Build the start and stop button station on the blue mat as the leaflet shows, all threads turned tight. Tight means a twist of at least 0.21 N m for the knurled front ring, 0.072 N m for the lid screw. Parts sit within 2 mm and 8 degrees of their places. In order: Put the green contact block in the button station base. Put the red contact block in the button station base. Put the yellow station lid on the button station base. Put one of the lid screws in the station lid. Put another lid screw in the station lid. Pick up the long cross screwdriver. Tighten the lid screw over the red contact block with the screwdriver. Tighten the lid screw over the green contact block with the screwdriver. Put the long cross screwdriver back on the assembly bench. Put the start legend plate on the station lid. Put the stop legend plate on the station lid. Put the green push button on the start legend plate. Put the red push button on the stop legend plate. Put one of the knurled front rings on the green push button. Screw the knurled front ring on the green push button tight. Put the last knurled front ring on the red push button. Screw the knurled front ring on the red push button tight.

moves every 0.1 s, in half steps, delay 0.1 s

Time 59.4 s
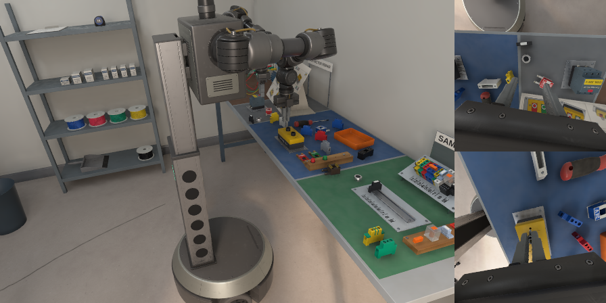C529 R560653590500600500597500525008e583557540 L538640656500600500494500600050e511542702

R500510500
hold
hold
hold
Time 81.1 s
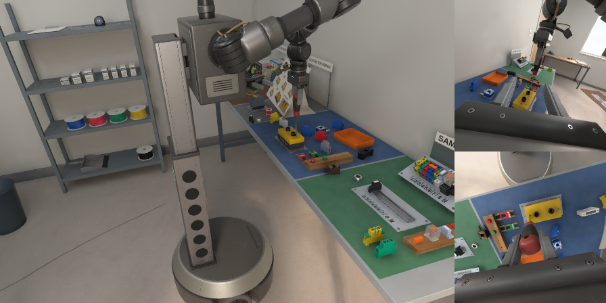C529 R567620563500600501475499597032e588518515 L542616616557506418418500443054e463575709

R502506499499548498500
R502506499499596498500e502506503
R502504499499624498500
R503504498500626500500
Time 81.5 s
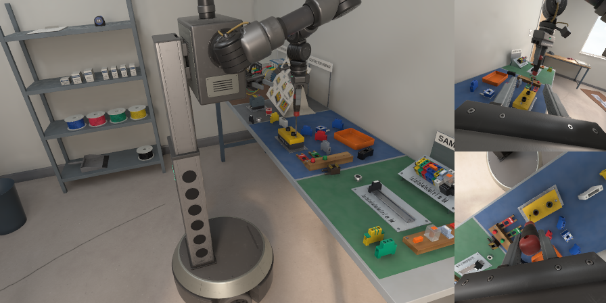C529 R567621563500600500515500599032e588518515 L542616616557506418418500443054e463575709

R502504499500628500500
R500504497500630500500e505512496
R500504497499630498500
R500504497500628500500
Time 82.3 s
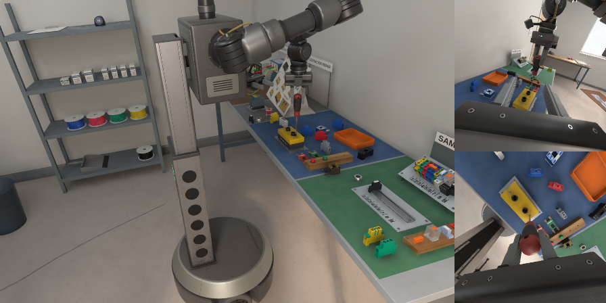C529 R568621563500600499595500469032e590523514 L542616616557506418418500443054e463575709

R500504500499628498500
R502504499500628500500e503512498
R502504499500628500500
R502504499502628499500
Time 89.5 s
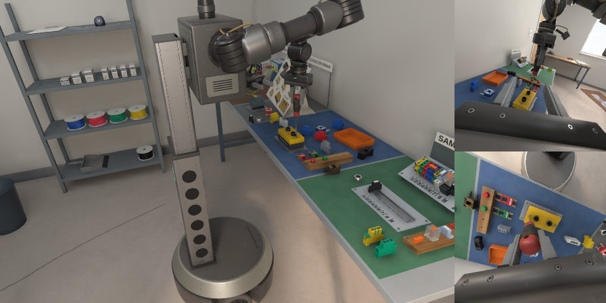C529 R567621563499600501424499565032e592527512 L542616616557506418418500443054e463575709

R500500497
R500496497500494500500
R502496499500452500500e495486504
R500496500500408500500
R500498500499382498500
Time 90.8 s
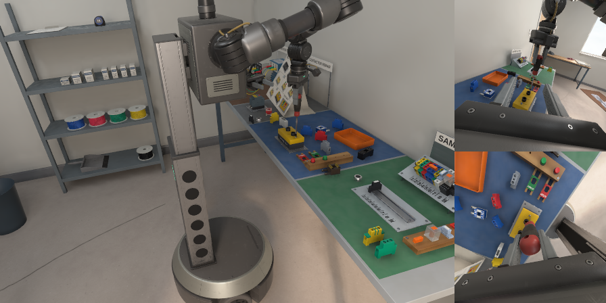C529 R567620563499600499454499411032e589521515 L542616616557506418418500443054e463575709

R500500500500372500500e493484508
R502500499500372500500
R500498500500374500500
R502498499500374500500
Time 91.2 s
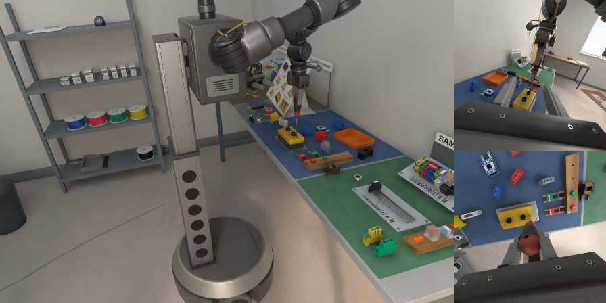C529 R567621563499600499538499407032e588518516 L542616616557506418418500443054e463575709

R499500498500372500500e492484506
R499500498500374500500
R499500498500374500500
R500500500500374500500e494486505
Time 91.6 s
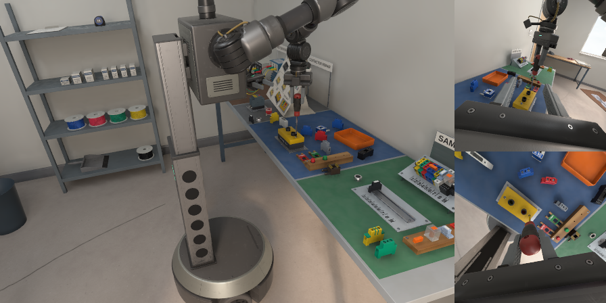C529 R567620563501600499595499468032e587516517 L542616616557506418418500443054e463575709

R500500500500374500500
R500498500500372500500
R500500500500382500500
R502504499500420500500e497494502
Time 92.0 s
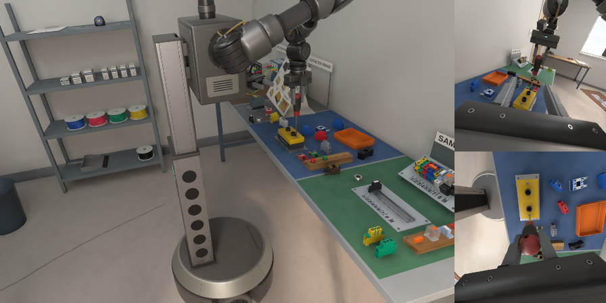C529 R567620563501600500586499551032e586513518 L542616616557506418418500443054e463575709

R502508499500474500500
R502508499500542500500
R502506499499592498500
R502506499499620498500
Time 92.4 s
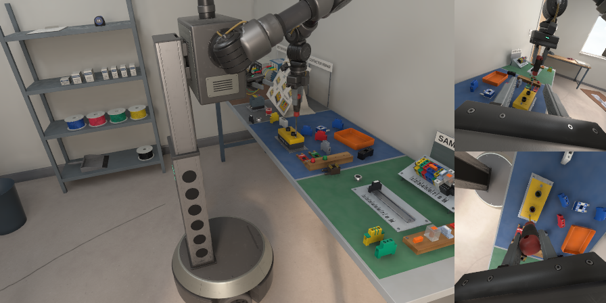C529 R567621563501600500571499570032e586513518 L542616616557506418418500443054e463575709

R502506499499628498500e506512501
R502506499499628498500
R500506497499628498500
R500506497499630498500e506514498
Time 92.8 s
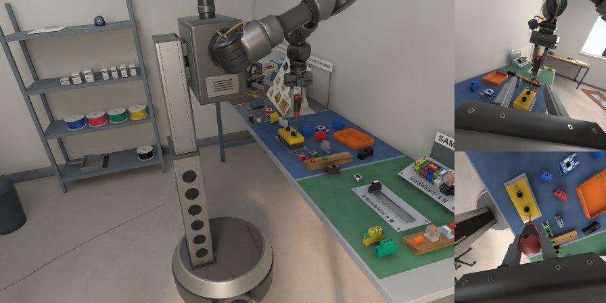C529 R567621563500600499600500496032e587515517 L542616616557506418418500443054e463575709

R500506497499630498500
R502506499499630498500
R502506499499628498500e508516497
R502506499499628498500
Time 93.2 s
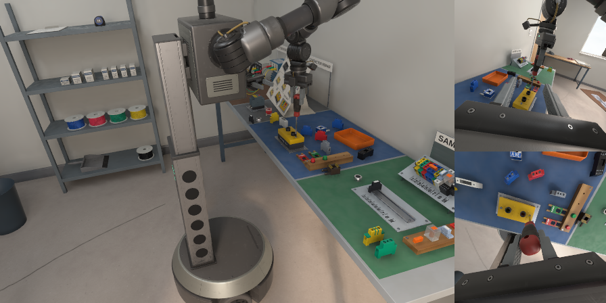C529 R567621563500600499562499421032e588518516 L542616616557506418418500443054e463575709

R500506497499628498500
R500506497499628498500e506516495
R502506499499630498500
R502506499499630498500
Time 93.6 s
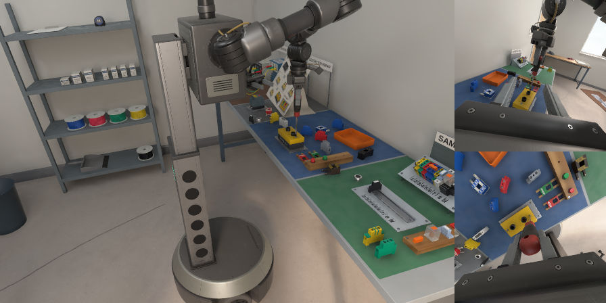C529 R567621563499600499480499402032e589521515 L542616616557506418418500443054e463575709

R502506499499630498500e508516494
R502506499500630500500
R502506499500630500500
R502506499499630498500e504514499
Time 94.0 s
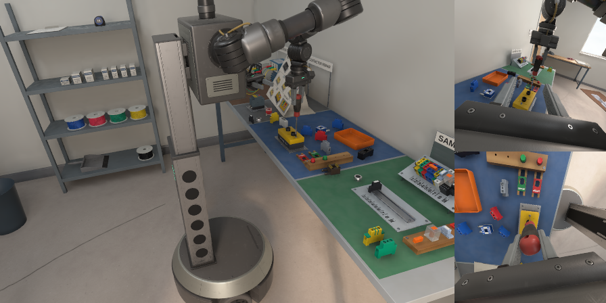C529 R567621563499600500413499451032e590523514 L542616616557506418418500443054e463575709

R502506499499628498500
R502506499499630498500
R502506499500622500500e503514498
R502506499500582500500
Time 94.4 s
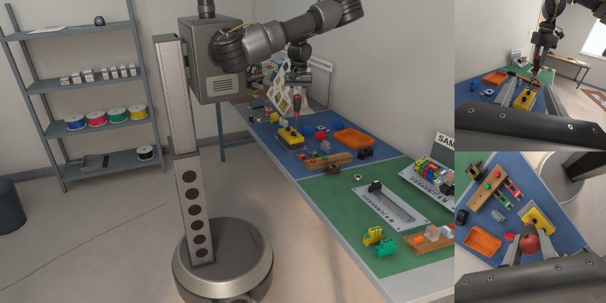C529 R567621563499600500406499535032e591526513 L542616616557506418418500443054e463575709

hold
hold
hold
R500500500
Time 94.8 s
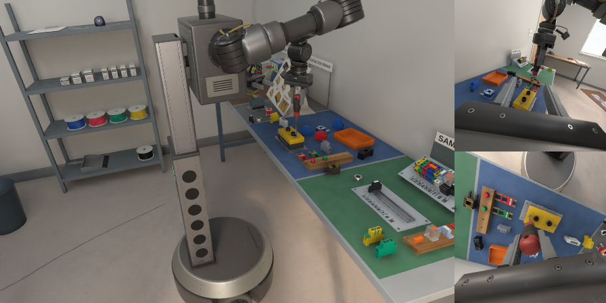C529 R567621563499600501424499565032e592526512 L542616616557506418418500443054e463575709

R500496497500494500500
R500496497500454500500
R499496498500408500500
R500498500499380498500
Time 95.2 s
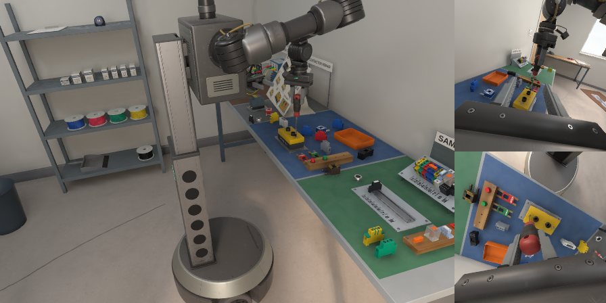C529 R567621563499600501413498549032e592526512 L542616616557506418418500443054e463575709

R500498500500376500500e493486510
R500500500500374500500
R500500500500374500500
R499500498500374500500e495484506
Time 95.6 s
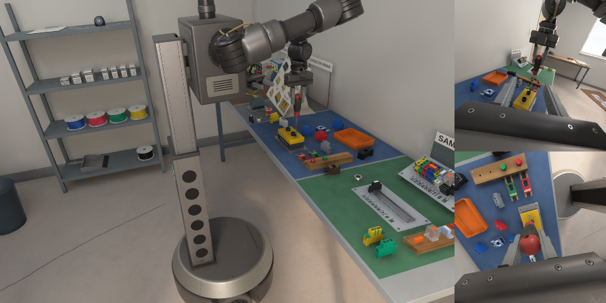C529 R567621563499600500406499467032e591524513 L542616616557506418418500443054e463575709

R500498497500372500500
R500498500500374500500
R500500500500374500500e493484510
R500500500500374500500
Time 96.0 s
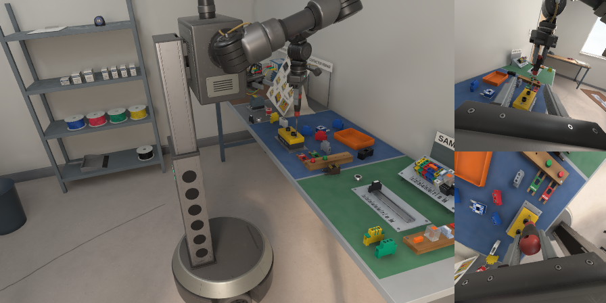C529 R567620563499600499463499407032e590521515 L542616616557506418418500443054e463575709

R502500499500372500500
R500500500500372500500
R500500500500372500500e494484505
R499500498500374500500
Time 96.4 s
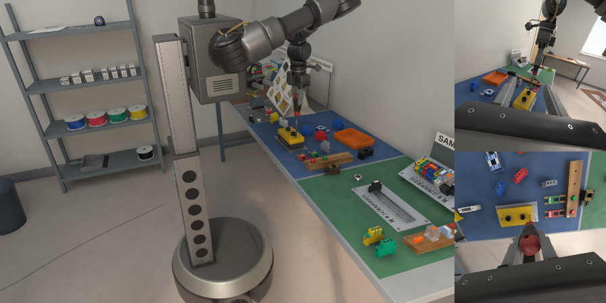C529 R567621563500600499547499412032e589519516 L542616616557506418418500443054e463575709

R502498499500374500500
R500500500500374500500e494484505
R500500500500374500500
R499500498500374500500
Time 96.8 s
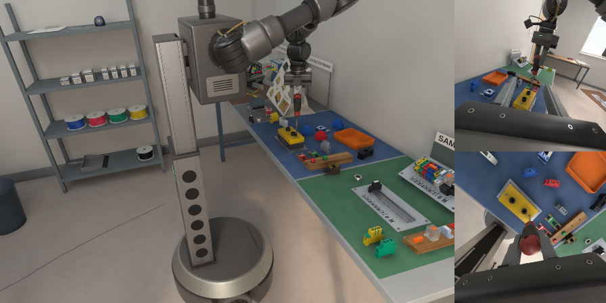C529 R567620563501600499598499478032e587516517 L542616616557506418418500443054e463575709

R500500500500374500500
R500500500500374500500e494486502
R500500500500382500500
R502504499500420500500
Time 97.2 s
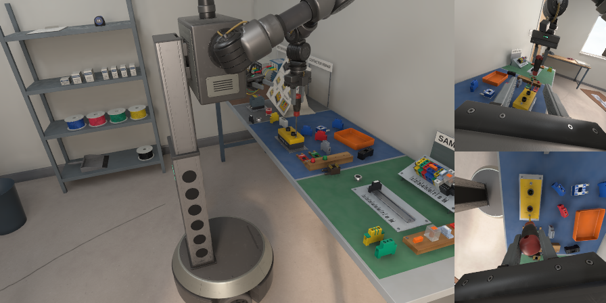C529 R567621563501600500580499559032e586514518 L542616616557506418418500443054e463575709

R502508499500472500500
R502508499500542500500
R502504499499592498500e502508503
R502506499499622498500
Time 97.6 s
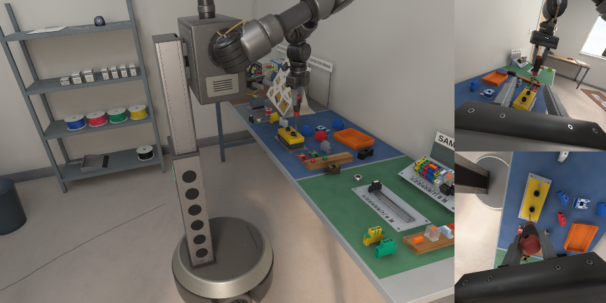C529 R567621563501600500577499564032e586514518 L542616616557506418418500443054e463575709

R502506499499628498500
R500506497499630498500e506514501
R500506497499628498500
R500506497499628498500
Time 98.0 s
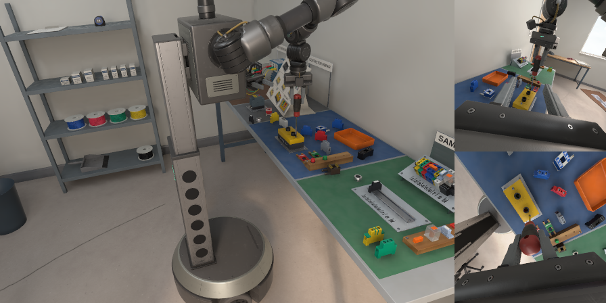C529 R567621563501600499599499484032e587516517 L542616616557506418418500443054e463575709

R502506499499628498500e508514497
R502506499499630498500
R502506499499630498500
R500506497499630498500e506514498
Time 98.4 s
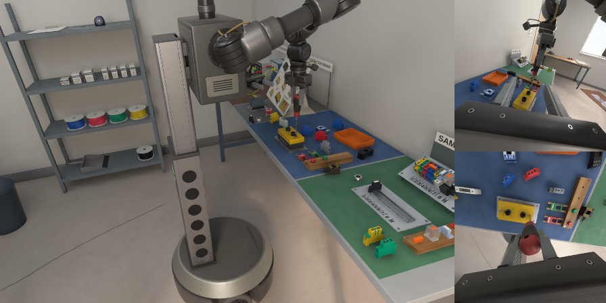C529 R567621563500600499552499415032e588518516 L542616616557506418418500443054e463575709

R500506497499628498500
R500506497499628498500
R502506499499628498500
R502506499500628500500e505516494
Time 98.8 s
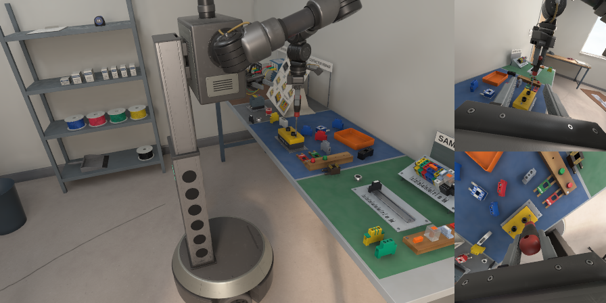C529 R567621563499600499469499405032e589521515 L542616616557506418418500443054e463575709

R502506499500628500500
R502506499500630500500
R502506499499630498500
R502506499500630500500e503516500
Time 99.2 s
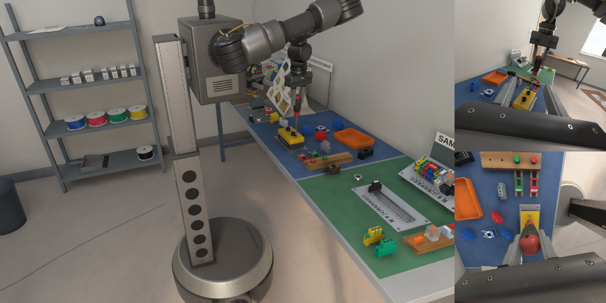C529 R567621563499600500408499462032e591524513 L542616616557506418418500443054e463575709

R502506499500628500500
R502506499500628500500
R500506500499622498500e504516502
R502506499500582500500
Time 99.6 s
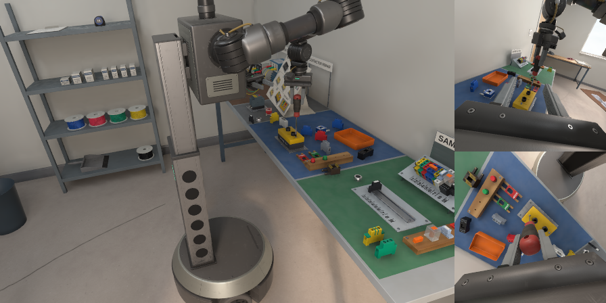C529 R567621563499600501411499545032e592526513 L542616616557506418418500443054e463575709

R502506499500536500500
hold
hold
R500500500
R500496500499494498500
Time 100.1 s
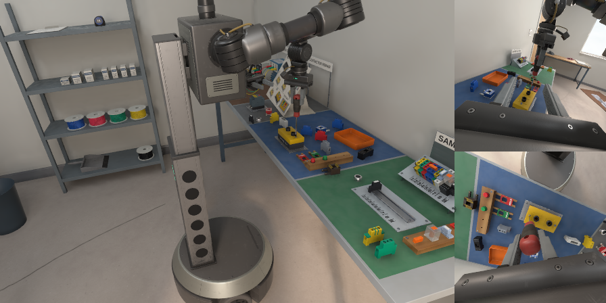C529 R567621563499600501424499565032e592527512 L542616616557506418418500443054e463575709

R500496500499454498500
R499496498500408500500e493486508
R499498498500380500500
R499498498500374500500
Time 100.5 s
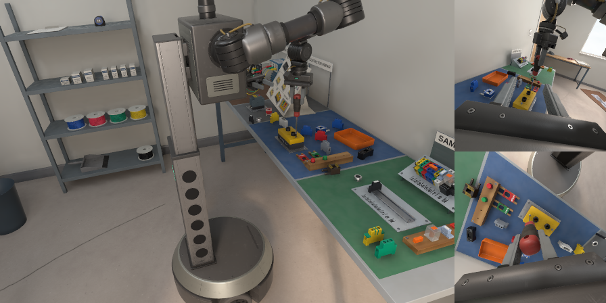C529 R567621563499600501409499541032e592526512 L542616616557506418418500443054e463575709

R500500500500374500500e495486506
R500500500500374500500
R500500500500374500500
R502498499500372500500e493484508
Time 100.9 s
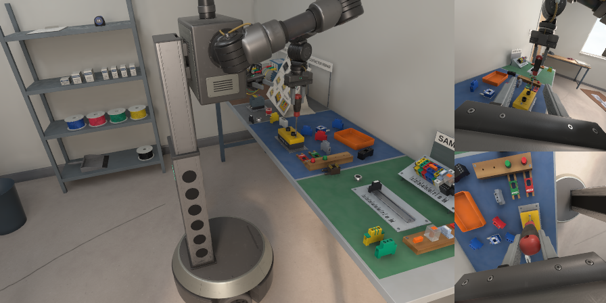C529 R567621563499600500409499458032e590523514 L542616616557506418418500443054e463575709

R502498499500372500500
R500500500500374500500
R499500498500374500500e495486506
R500500500500374500500
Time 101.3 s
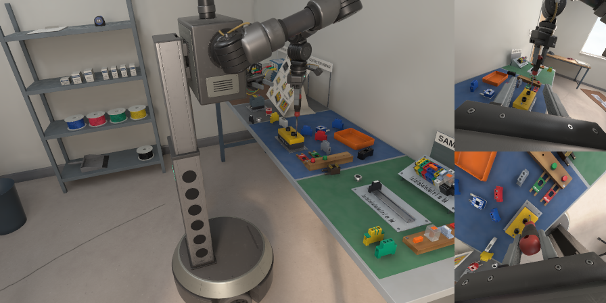C529 R567621563499600499473499404032e589521515 L542616616557506418418500443054e463575709

R502498499500374500500
R499500498500374500500e493486508
R499500498500374500500
R500500500500374500500
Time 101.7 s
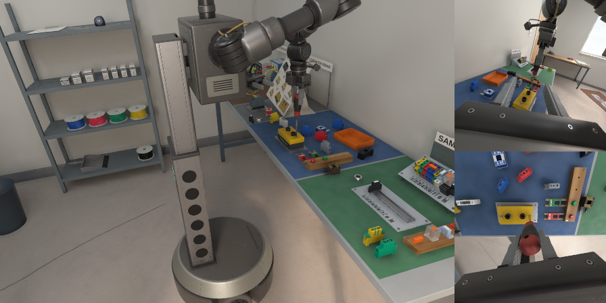C529 R567621563500600499556499417032e588518516 L542616616557506418418500443054e463575709

R500500500500374500500e494486505
R500500500500372500500
R500500500500374500500
R500498500500374500500e494486502
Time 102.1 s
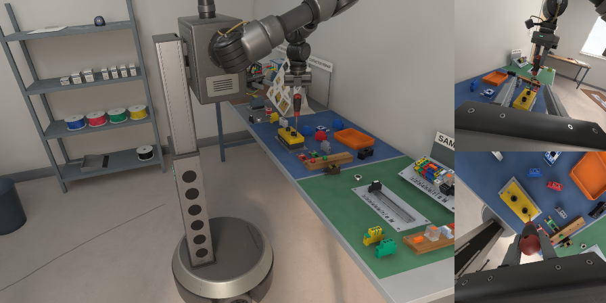C529 R567621563501600499599499489032e587516517 L542616616557506418418500443054e463575709

R502498499500374500500
R500500500500380500500
R500506500500420500500
R500508500500472500500
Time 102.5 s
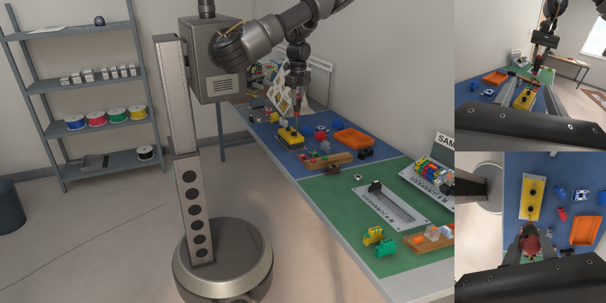C529 R567621563501600500574499567032e586514518 L542616616557506418418500443054e463575709

R502506499500542500500e501504502
R502504499500594500500
R502504499500620500500
R502506499499628498500e506514501
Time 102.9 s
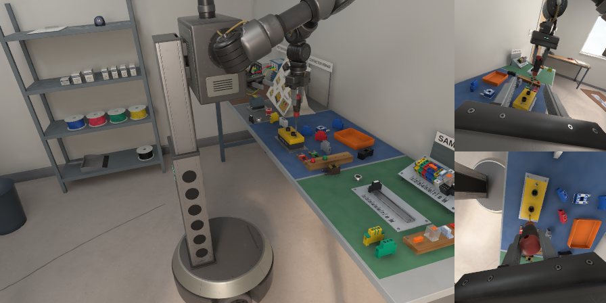C529 R567621563501600500583499556032e586514518 L542616616557506418418500443054e463575709

R502504499499630498500
R499504498499630498500
R500504497499628498500e504514499
R500506497499630498500
